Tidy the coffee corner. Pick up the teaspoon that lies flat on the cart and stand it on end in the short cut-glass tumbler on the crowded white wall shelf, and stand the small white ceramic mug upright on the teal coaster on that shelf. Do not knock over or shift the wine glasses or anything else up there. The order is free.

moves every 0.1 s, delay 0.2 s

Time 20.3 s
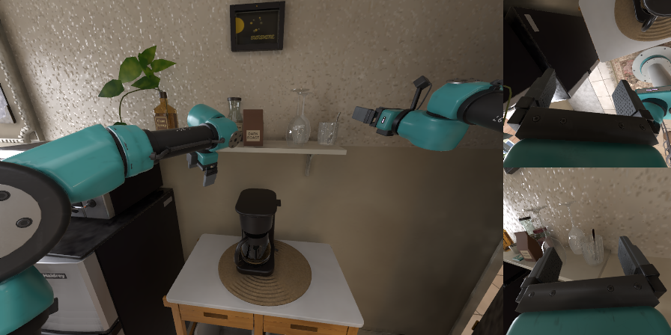C518 R596500398471478593595500530094 L456552388473591532563541434094

L497482505503514512500
L497483506502514512500
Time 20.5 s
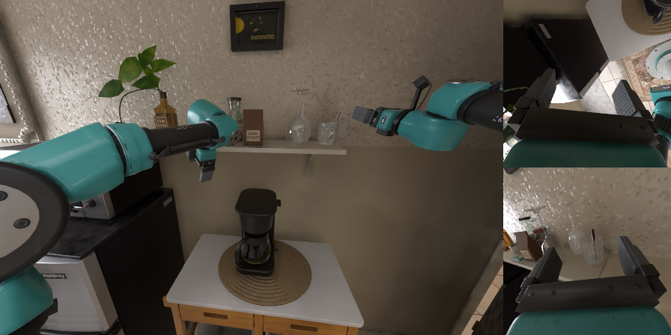C518 R596500398471478593595500530094 L455548389470588537551548429094

L497483507502514512500
L498484508502513513500
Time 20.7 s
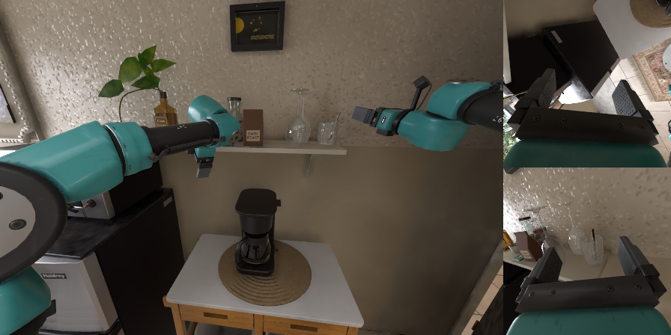C518 R596500398471478593595500530094 L454544390466584542538553425094

L499484507502513513500
L500485508501513513500
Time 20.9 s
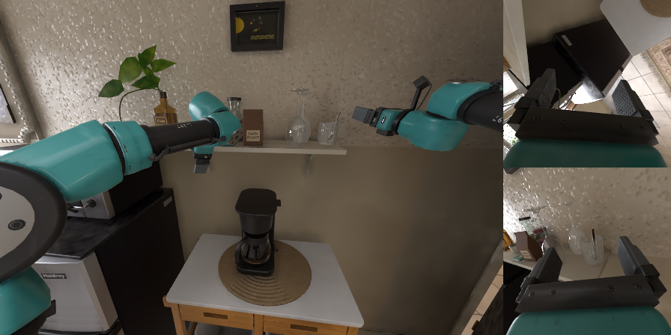C518 R596500398471478593595500530094 L453540392463580547525557422094

L500485508501512513500
L501486509501512514500
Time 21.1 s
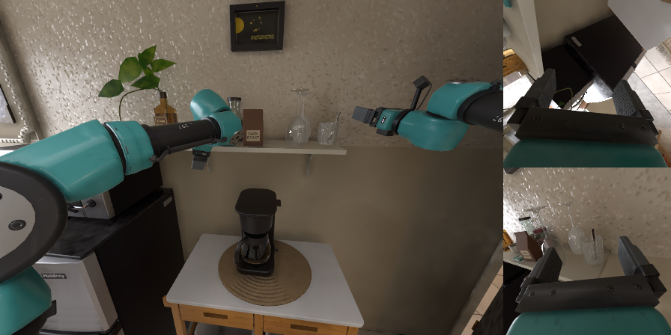C518 R596500398471478593595500530094 L453536394460576552511560421094

L501487509501512514500
L502488509501512514500
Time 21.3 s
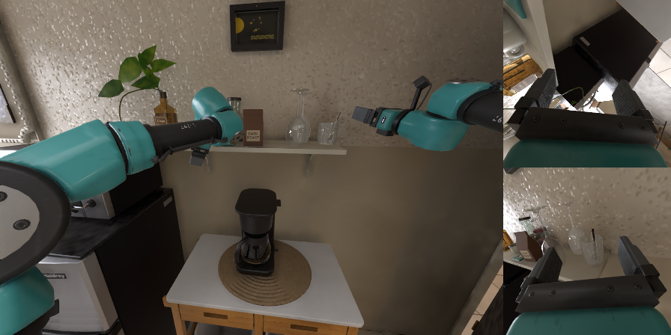C518 R596500398471478593595500530094 L453533395458571556497561421094

L502488509501511514500
L503488510500511515500
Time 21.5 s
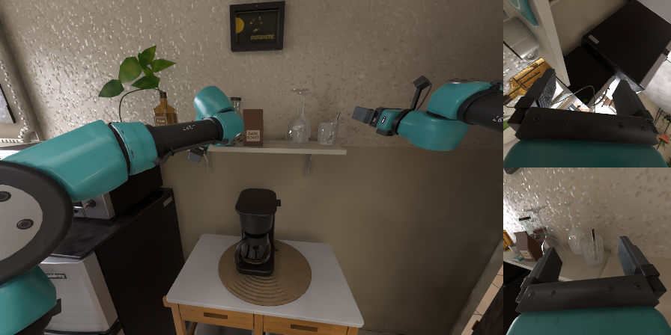C518 R596500398471478593595500530094 L454530398456566561483560422094

L503490511500510515500
L503490510500510515500
